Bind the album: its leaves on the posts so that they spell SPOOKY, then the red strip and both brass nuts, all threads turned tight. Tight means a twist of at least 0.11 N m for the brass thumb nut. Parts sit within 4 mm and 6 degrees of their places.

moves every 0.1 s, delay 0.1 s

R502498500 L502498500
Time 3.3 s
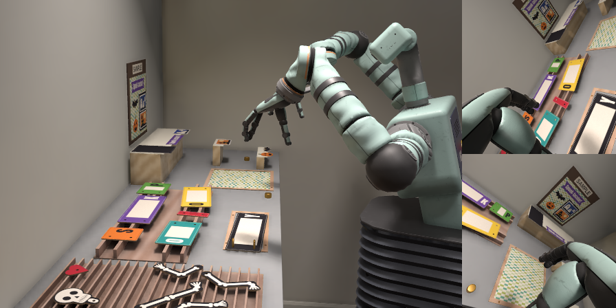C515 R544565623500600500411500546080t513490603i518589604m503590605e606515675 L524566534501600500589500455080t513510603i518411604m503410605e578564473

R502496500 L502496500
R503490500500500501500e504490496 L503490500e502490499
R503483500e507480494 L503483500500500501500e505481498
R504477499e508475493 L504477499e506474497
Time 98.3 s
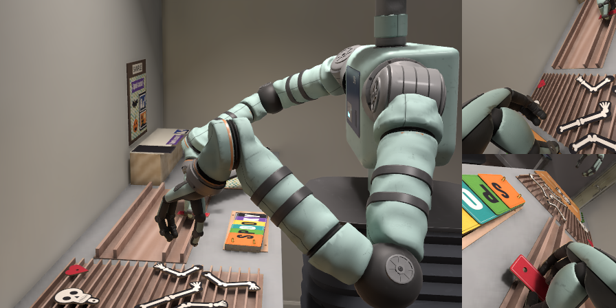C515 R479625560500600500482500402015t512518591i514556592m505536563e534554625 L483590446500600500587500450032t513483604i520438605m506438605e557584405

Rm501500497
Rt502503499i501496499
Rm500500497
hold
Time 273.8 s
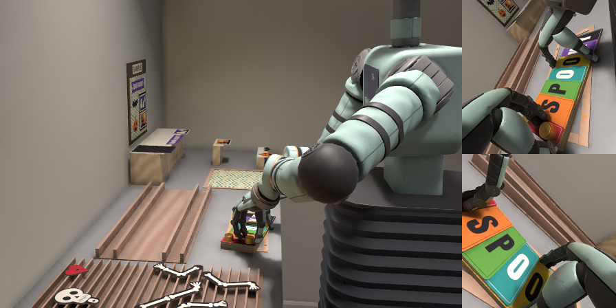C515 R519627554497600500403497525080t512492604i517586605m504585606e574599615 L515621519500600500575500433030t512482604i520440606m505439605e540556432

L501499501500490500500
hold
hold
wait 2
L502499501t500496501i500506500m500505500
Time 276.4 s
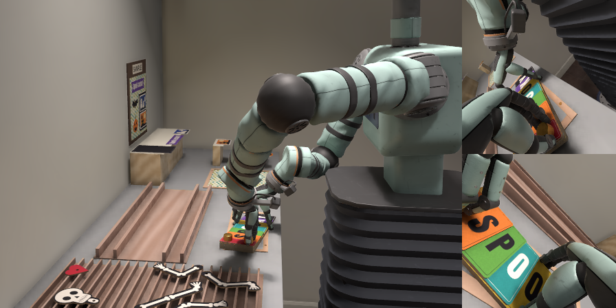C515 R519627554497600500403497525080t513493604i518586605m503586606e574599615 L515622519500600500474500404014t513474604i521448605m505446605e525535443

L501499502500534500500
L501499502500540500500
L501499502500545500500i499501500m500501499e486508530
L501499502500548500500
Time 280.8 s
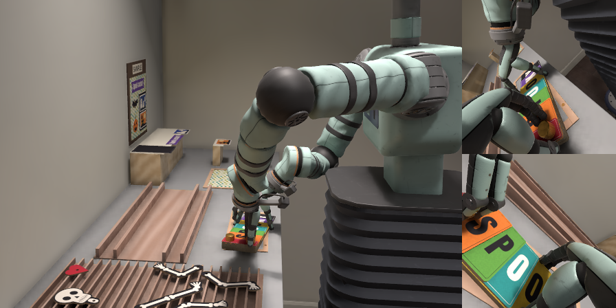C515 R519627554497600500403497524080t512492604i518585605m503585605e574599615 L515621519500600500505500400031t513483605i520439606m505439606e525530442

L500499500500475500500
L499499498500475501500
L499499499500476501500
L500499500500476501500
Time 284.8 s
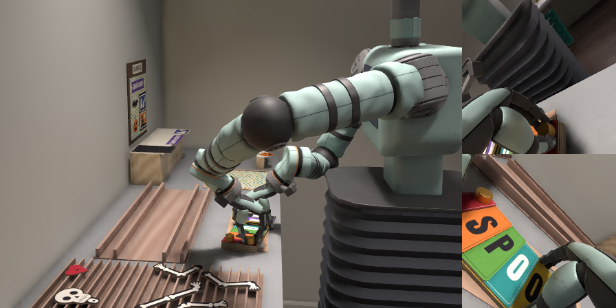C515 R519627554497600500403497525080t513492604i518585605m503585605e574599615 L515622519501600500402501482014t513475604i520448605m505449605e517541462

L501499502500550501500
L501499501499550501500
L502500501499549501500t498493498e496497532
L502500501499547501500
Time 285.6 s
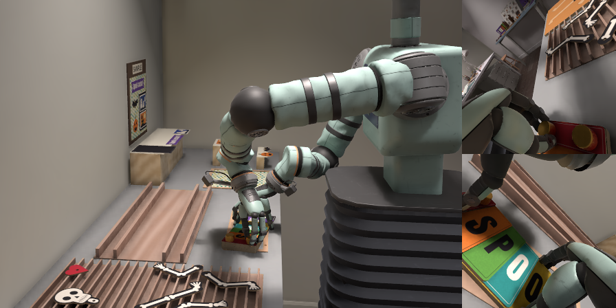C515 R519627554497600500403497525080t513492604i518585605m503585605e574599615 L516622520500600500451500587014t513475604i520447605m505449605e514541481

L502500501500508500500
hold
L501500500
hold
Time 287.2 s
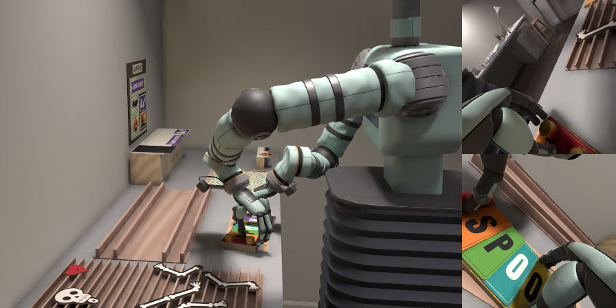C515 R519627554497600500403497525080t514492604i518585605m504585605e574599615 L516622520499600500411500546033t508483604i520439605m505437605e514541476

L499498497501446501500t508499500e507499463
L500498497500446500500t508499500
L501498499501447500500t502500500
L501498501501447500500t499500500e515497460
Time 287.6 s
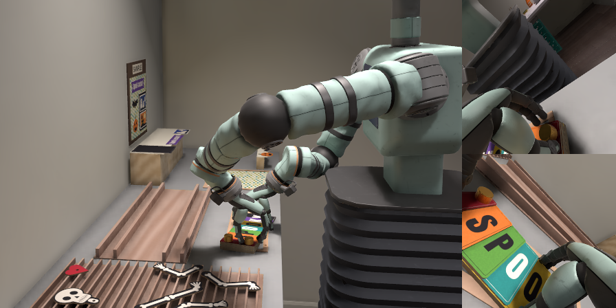C515 R519627554497600500403497525080t515492604i518585605m503585605e574599615 L515622519499600500409499458031t514482604i520439605m505438605e519541456

Rt497519503i500490502m500498501 L501498501501448500500
L502498500501453500500
L502498500501459500500e510487479
L501498501501467500500
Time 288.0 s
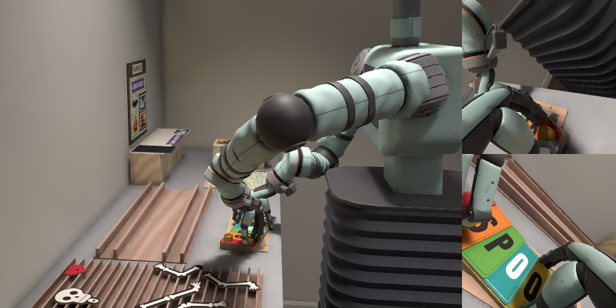C515 R519627554497600500403497525080t514492604i518585605m503585606e574599615 L516622519499600499453499412031t513482604i520439605m505438605e524539445

L501499501501472500500
L500499501500475500500
L501498500500476500500e498487501
L503498501501476499500
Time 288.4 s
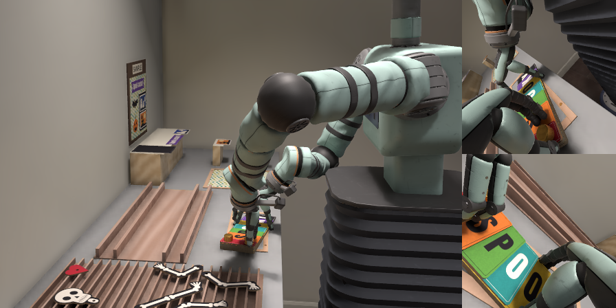C515 R519627554497600500403497525080t514492604i518585605m503585606e574599615 L515622519499600499494499400031t513482604i520439605m505438605e524530443

L502499501501475500500
Rt496519503 L499498500500475501500
L498498499500476501500
L499499500500476501500
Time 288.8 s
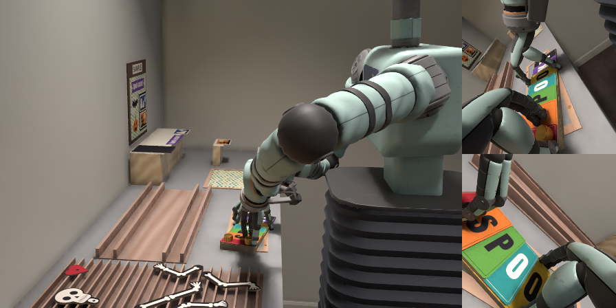C515 R519627554497600500403497525080t513492604i518585605m503585606e574599615 L515622519500600500531500405031t513482604i520439605m505438605e532541435

L501499501500475500500
L501499501501473500500
L501499501501471501500
L502499502500474501500
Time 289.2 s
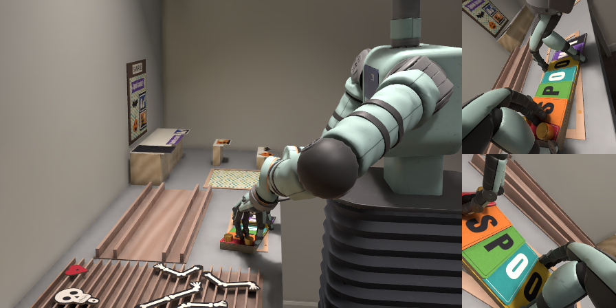C515 R519627554497600500403497525080t513492604i518585605m503585606e574599615 L515622519499600500570501429031t513482604i520439605m505438605e541557431

L502500502500480500500
L502500501500488500500
L501499501
hold
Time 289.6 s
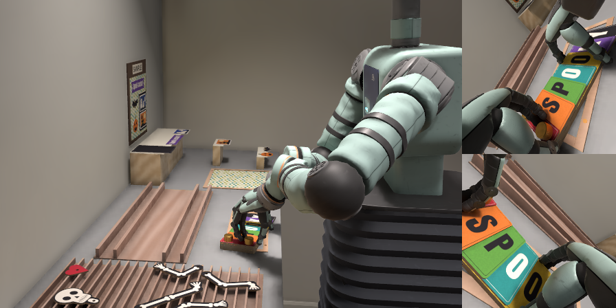C515 R519627554497600500403497525080t513492604i518585605m503585606e574599615 L516622519499600500583501444031t513482604i520439605m505438605e543563433

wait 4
L501499502
hold
hold
L499498500t500499500i500502500m500501500
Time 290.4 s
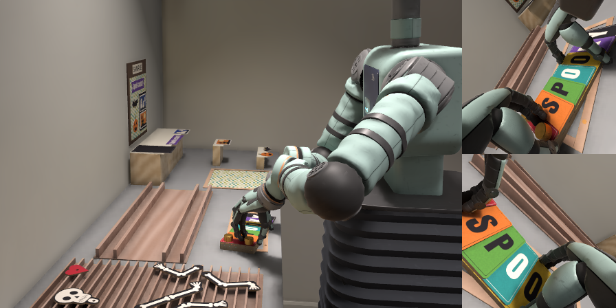C515 R519627554497600500403497525080t513492604i518586605m503585606e574599615 L516622519499600500583501444031t513482604i520439605m505438605e543563433

L497498499500500499500t500496500i500505500m500507500
Li500505500m500505500
Lt500496500i500505500m500504500
Lt500496500i500505500m500504500
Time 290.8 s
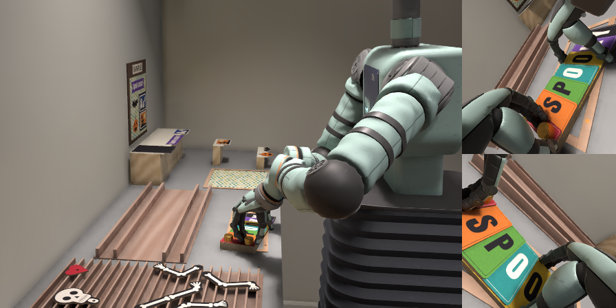C515 R519627554497600500403497525080t513492604i518586605m503585606e574599615 L515622519500600500583500444024t513480604i520443605m505443605e543562433

L501498501500501500500m500504500
L500498501500506500500t500496500
L500498500499513500500t500499500m501500500e494485497
L500498500499520500500t500497499i499503499m500501499
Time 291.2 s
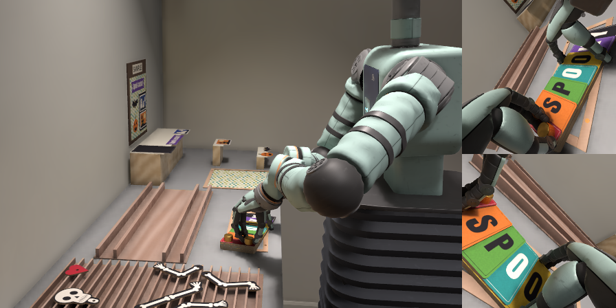C515 R519627554497600500403497525080t513492604i518586605m503585606e574599615 L515622519500600500580500440016t513476604i521447606m505446605e542561433

Rt496519503m501498500 L500498501500524500500t500497499
L501498501500524500500t500496499i499505499m500503499
L501498501500524500500
L501499501500524500500t500496499
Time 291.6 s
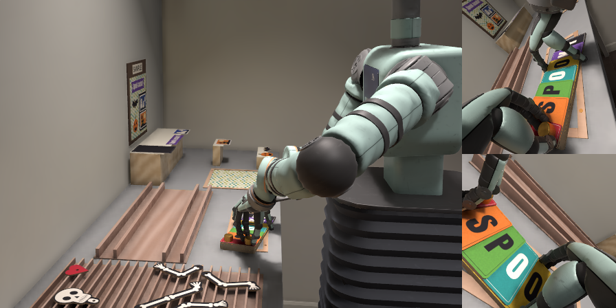C515 R519627554497600500403497525080t513492604i518586605m504585606e574599615 L515622518500600499556500417016t513475604i520447605m505447605e539552431

L501499501500523500500e482471510
L501499501500519500500
L501499501500515500500t500497499i500503499m500501500
L501499501500509500500
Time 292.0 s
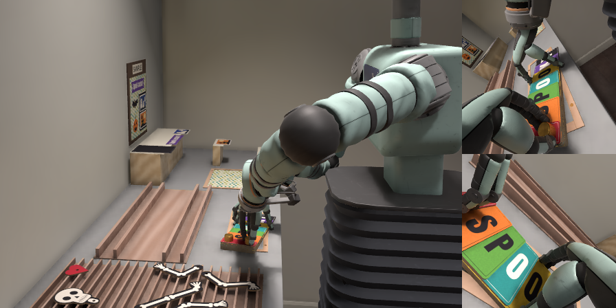C515 R519627554497600500403498525080t513492604i518586605m504585606e574599615 L514622519500600500526500403015t513475604i520448606m506448605e532540435

hold
hold
L501498500499504499500
L501498500499509499500
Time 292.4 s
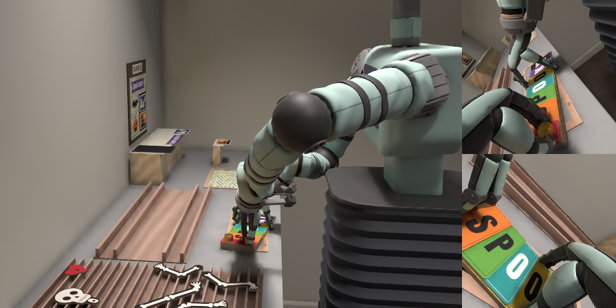C515 R519627554497600500403498525080t513492604i518586605m504585606e574599615 L514622519500600500518500402015t513476604i521448605m506448605e530537437

L502499501499510500500
L502499501500509500500
L502499501500506500500
Rt498520503i499489502
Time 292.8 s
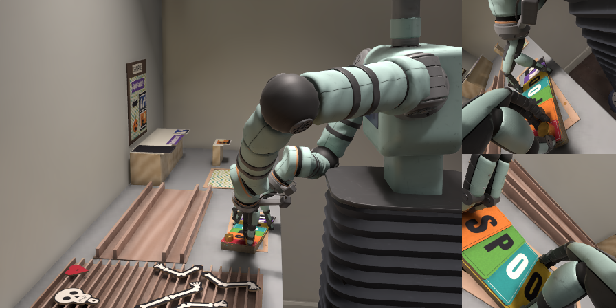C515 R519627554498600500403498525080t513492604i518586605m504585606e574599615 L515622519500600500503500400015t513475604i521447606m506447605e524529443

hold
hold
L501498501500506500500
L501498501500513501500
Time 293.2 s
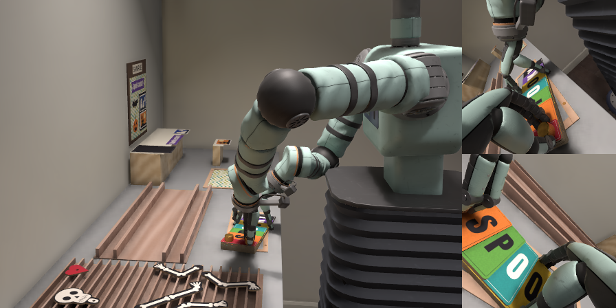C515 R519627554497600500403498525080t513493604i518586605m504585606e574599615 L515622519501600500501500400015t513475604i521447605m506447605e524528444

L501498501500518501500
L501498501500522500500
L501497501500525500500
L501498501500526500500t501497500i499504499
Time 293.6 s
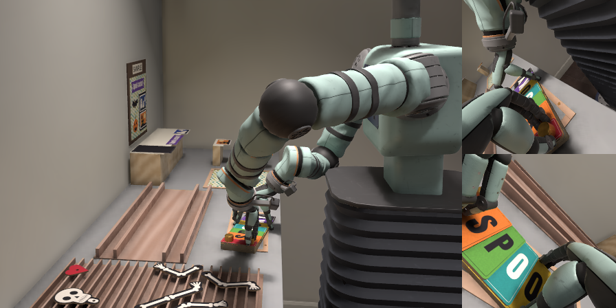C515 R519627554497600500403497525080t513493604i518586605m504585606e574599615 L515622519500600500476500403015t513475604i521447606m506447605e525534442

L500498501500531500500t501496500e493510514
L500498501500537500500
L500499501500543500500
L500499501499547501500e485505535
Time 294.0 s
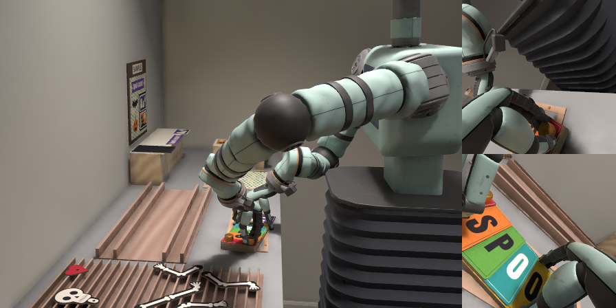C515 R519627554497600500403497525080t513493604i518586605m504585606e574599615 L515621519500600500434500425015t514475604i521447606m506447605e523540448

L500499501499548501500t500496499m499502499
Rt499519503 L500499501499548501500
L501499500499548501500e490498537
L501499500499548501500
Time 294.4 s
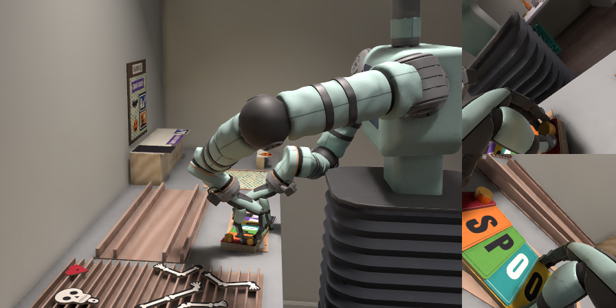C515 R519627554497600500403497525080t513493604i518586605m504585606e574599615 L515622519500600501400500497015t514475604i521447606m505448605e516541467

L501499501499547501500
L501499501499546501500
L501499500499540501500
L501499500499533501500
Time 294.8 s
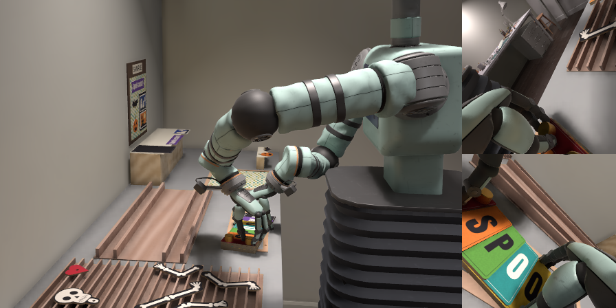C515 R519627554497600500403497525080t513493604i518586605m504585606e574599615 L515622519501600500418500557014t514475604i521447606m505448605e514541476

L501499500500525501500
L501499500500517501500
L501499500500508501500
Lt499496499m501500500
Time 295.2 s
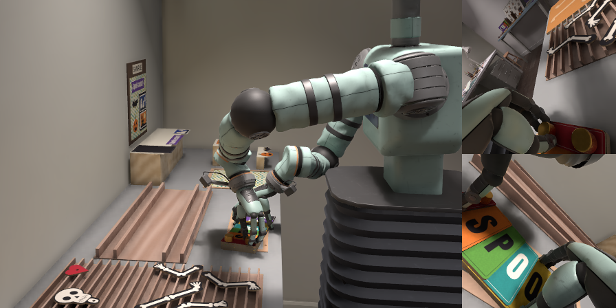C515 R519627554497600500403497525080t513493604i518586605m504585606e574599615 L515622519500600500446500584014t514475604i520447606m505448605e514541480

L501499500500500500500
hold
L501499501500501500500
L501499501500504500500
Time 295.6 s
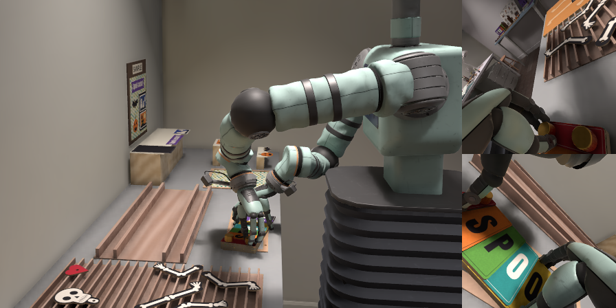C515 R519627554497600500403497525080t513493604i518586605m504585606e574599615 L515622519500600500448500586015t514475604i520448606m505448605e514541480

L500499500500507500500
L500499500500509501500
L501499500500509501500
hold
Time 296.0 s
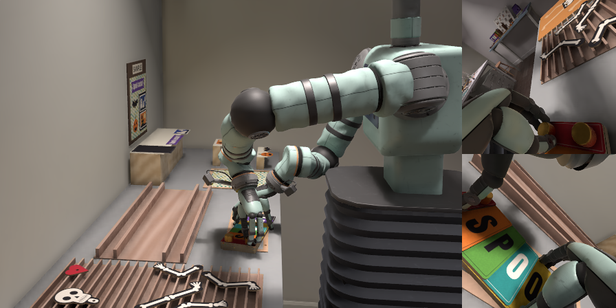C515 R519627554497600500403497525080t513493604i518586605m504585606e574599615 L515622519500600500456500590015t513475604i520448606m506448605e514541481

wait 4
Rt500519503m499498500
L501499499
hold
hold
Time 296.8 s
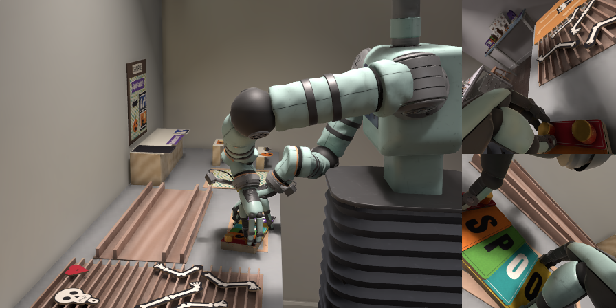C515 R519627554497600500403497525080t513493604i518586605m503586606e574599615 L515622519500600500460500592015t513475604i520448605m506448605e514541480

L501499500t499496499i500502499
L501499501t500499500i500501500
Lt500501500i500499500m500499500
Li500499500m500498500
L501499501500494500500t500502500i500498500m500497500
L501499501500485500500t500503500i500497500m500497500
L500499500500475500500t500506500i500493500m500494500
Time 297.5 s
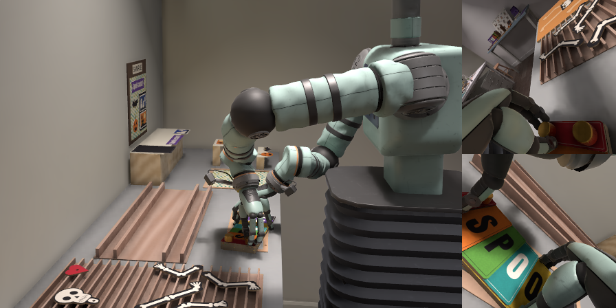C515 R519627554497600500403498525080t513493604i518586605m503586605e574599615 L515622519500600500454500589019t513477605i521446606m506445605e514541481

L500499500500466500500t500507500i499492500
L499499500500458500500t500507500m500496501e500498486
L499498500500451499500t500503500i499498500
Rt498519503i500488503 L500498500500448499500t499500500m500499500
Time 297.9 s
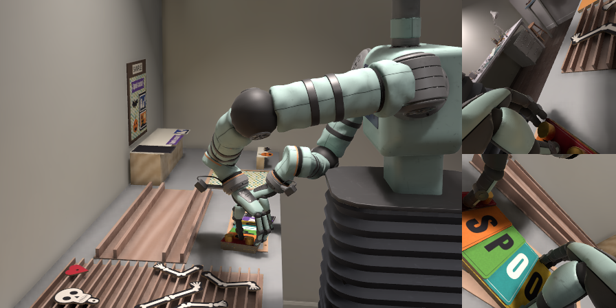C515 R519627554497600500403498525080t513493604i518586605m503586605e574599615 L515622519500600500413500550033t513485605i520438606m506440605e514541476

L500499499500448500500t500498500i500501500
L500498499500448500500e509500463
L501498499500448500500
L502498500501448500500t500499500
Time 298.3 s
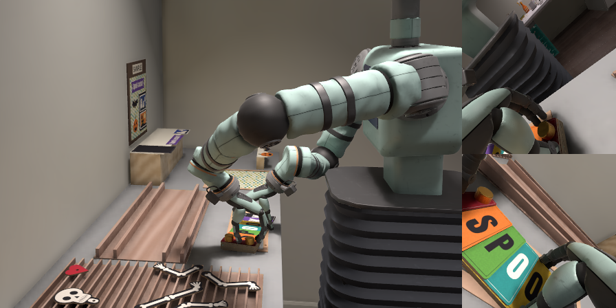C515 R519627554498600500403498525080t513493604i518586605m503586605e574599615 L514622519500600499404500472032t513483605i520439606m506439605e517541462

L502498500501449500500e516494462
L502498501500452500500
L502499501500457500500
L502499501501465500500
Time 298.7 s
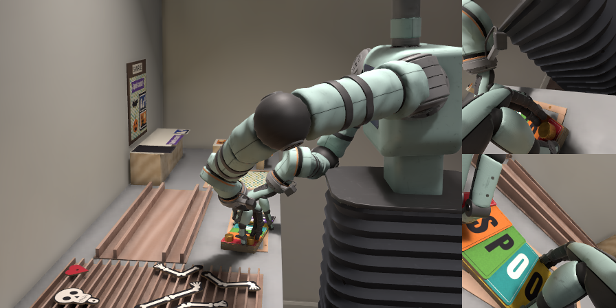C515 R519627554498600500403498525080t513493604i518586605m503586605e574599615 L515621519500600499450499414031t513483605i520439606m506439605e523538446

L501498501501472501500e502483493
L500498500500477501500
L501499500500481500500
L501499500500482500500e494481509
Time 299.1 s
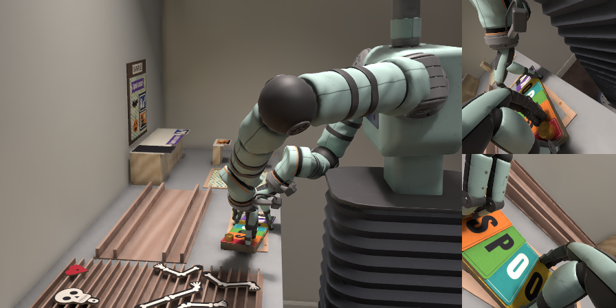C515 R519627554498600500403498525080t513493604i518586605m503586605e574599615 L514622518500600499489499401031t513483605i520439606m506439605e525531443

L502499501500481499500
Ri499488503m501497501 L503498502500478499500
L500499500500476500500
L498499498500475501500
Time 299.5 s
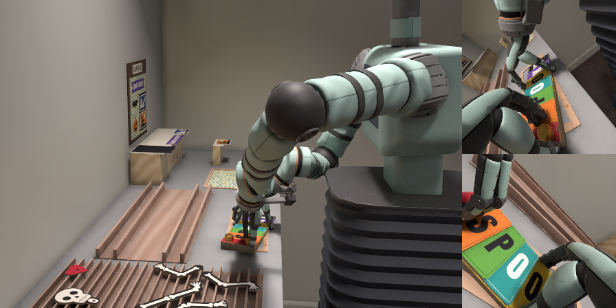C515 R519627554498600500403498525080t513493604i518586605m503586606e574599615 L515622519501600499520499402031t513483605i520439606m506439605e527533439

L499499499500476501500
L500498501500476501500
L500499502500474501500
L501499501500472501500
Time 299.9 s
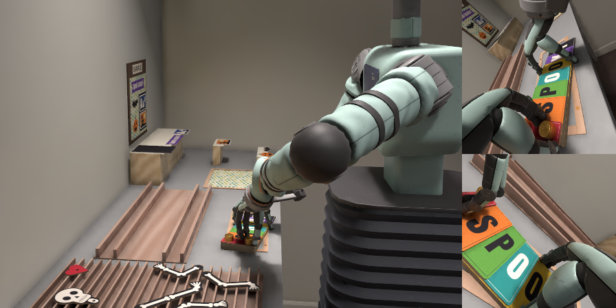C515 R519627554498600500403498525080t513493604i518586605m504586606e574599615 L515622518500600499559499419031t513483605i520439606m506439605e538551432

L502499501500474500500
L502499501500479500500e505519505
L501499501500486501500
L501499501
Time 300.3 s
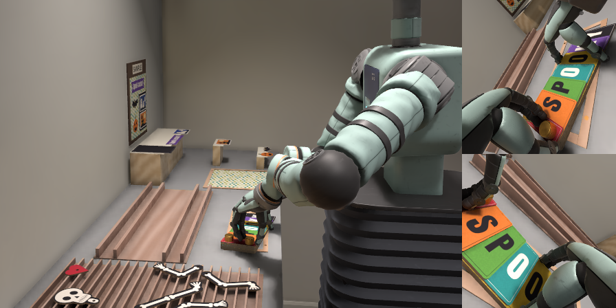C515 R519627554498600500403498525080t513493604i518586605m504586606e574599615 L515622518500600500580500441031t513483605i520439606m506439605e541558433

L501499501500499500500
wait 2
L501499501
hold
L501499502
L501499502
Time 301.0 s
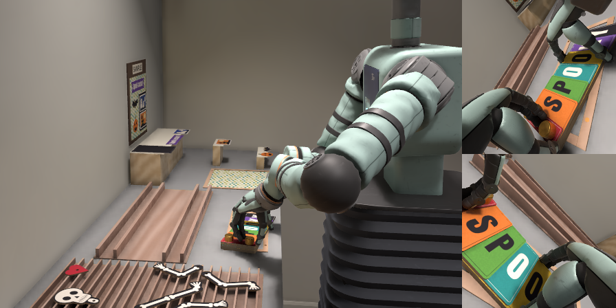C515 R519627554498600500403498525080t513493604i518586605m504586606e574599615 L515622518500600500582500443031t513483605i520439606m506439605e541560433

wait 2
Lt500496500i500504500m500503500
L501499501t500495500i500506500m500505500
Lt500495500i500506500
Lt500495500i500506500m500505500
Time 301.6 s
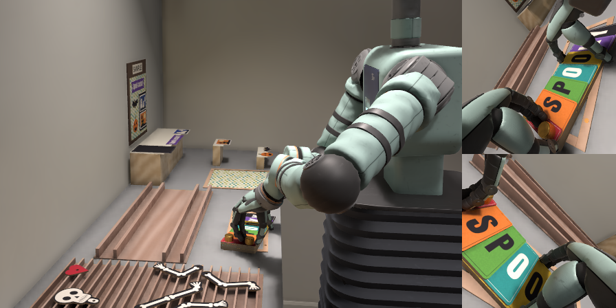C515 R519627554498600500403498525080t513493604i518586605m504586606e574599615 L515622519500600500582500443025t513480605i520442606m506442605e541560433

Lt500496500m500505500
Lt500498500m500501500
Lt500497499i500502499m500501499
hold
Lt500496499i500504499m500503499
Rt500519503i500487503m500497500
L501498501500502500500
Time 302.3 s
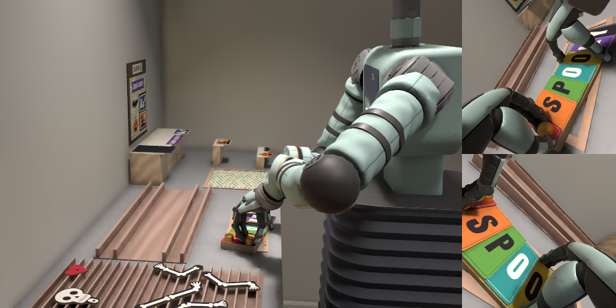C515 R519627554498600500403498525080t513493604i518586605m504586606e574599615 L515622519500600500582500443015t513475604i520447605m506446605e541560433

L500498501500508500500
L500498501500515500500
L500498501500523500500
L500497500500528500500t500495499
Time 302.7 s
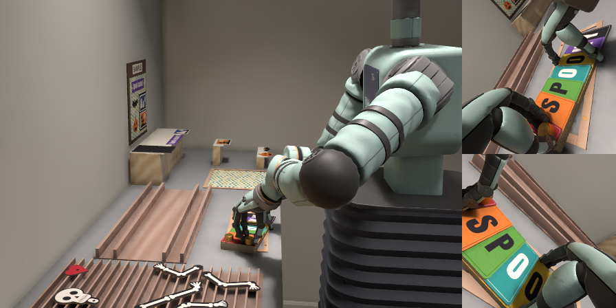C515 R519627554498600500403498525080t513493604i518586605m504586606e574599615 L515622519500600500574500433015t513475604i521448605m506447605e540557432

L500498500500527500500
L500498501500524500500t500494499i499503499e483471507
L500498501500523500500
L501498501499523499500
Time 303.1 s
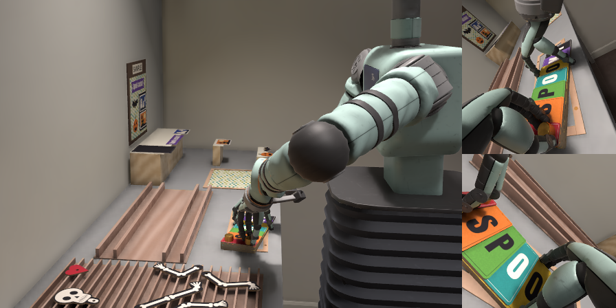C515 R519627554498600500403498525080t513493604i518586605m504586606e574599615 L515622519500600500538500408015t513475605i520448605m506447605e533542434

L502498502499525499500
L503498502500525499500e471453536
L500498501500519500500
L498498501499514501500
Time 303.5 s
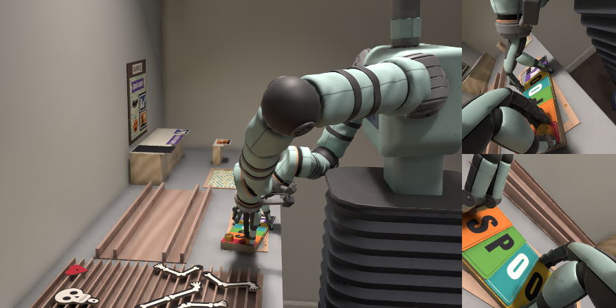C515 R519627554498600500403498525080t513493604i518586605m503586606e574599615 L515622519501600500503500400014t514475605i520449605m506447605e522525447

L499498501499513501500
L501498500500516500500
L502498500500522500500
L502498501500525500500t498495498
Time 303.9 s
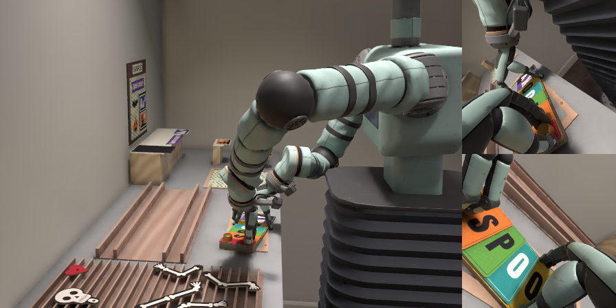C515 R519627554497600500403498525080t514493604i518587605m503586606e574599615 L514622519500600499484499401014t514475605i520448605m506447605e524531443

L502498502500526500500t498496498
L502499502500530500500t497496499i500502500
L501499501500536500500t497495499e489509522
L500499501500542500500i500502500
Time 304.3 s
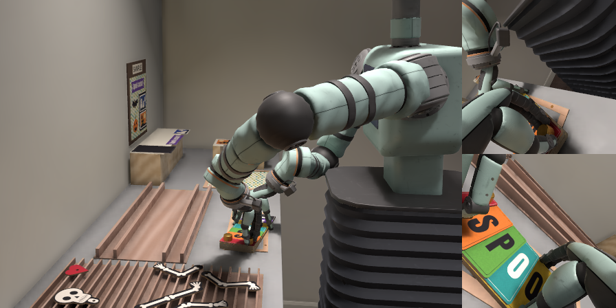C515 R519627554498600500403498525080t514493604i518587605m503586606e574599615 L515622519500600500439500420015t514476605i520450605m506447605e522539448

L500499502499548500500t498494498
L500499502499551501500m500501500e485503542
L501499502499552501500i499501499
Rt498519503 L502499502499553501500
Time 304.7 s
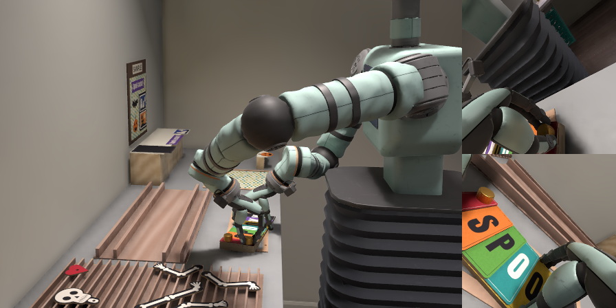C515 R519627554498600500403498525080t513493604i518586605m503586606e574599615 L515622519500600501404501472014t514475604i520450606m506447605e518541459

L502499502499552501500t496495499e492499538
L501499502499548501500
L501499501499542501500
L502499500499533501500i500504499
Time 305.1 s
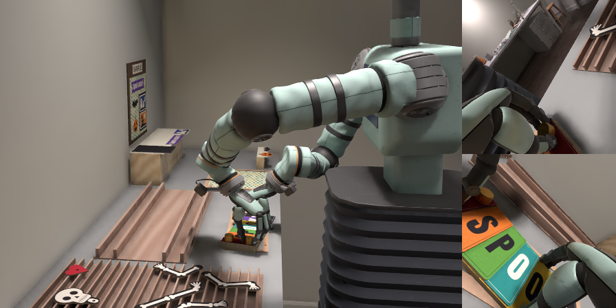C515 R519627554498600500403498525080t512493604i518586605m503586606e574599615 L515622519501600501412500547015t514475604i520448605m506447605e514541475

L502499500499524501500
L501499500499515501500
hold
hold
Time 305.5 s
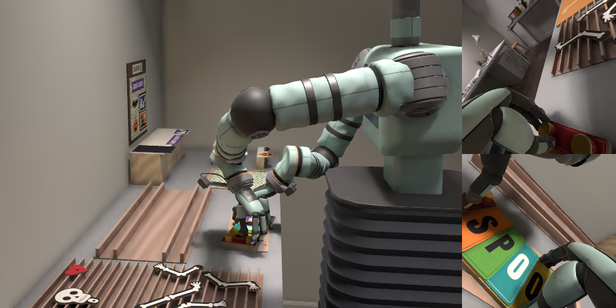C515 R519627554498600500403498525080t512493604i518586605m503586606e574599615 L515622520500600499437501577015t512475605i520448605m506448605e514541480

Rt501519503
hold
L500499499500501500500
hold
L500499499
